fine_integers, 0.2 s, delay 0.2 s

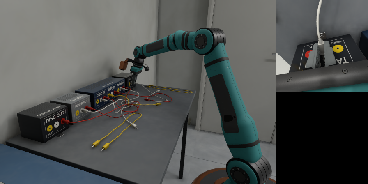R 727 -539 858, 23 -4 -97, 14 99 0, 12. Camera 360 769 1198, 24 -93 -29, -97 -25 1
72727,-53863,85826,1968,28959,-308,1172

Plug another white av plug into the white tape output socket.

73094,-53843,85826,1941,28782,-352,0
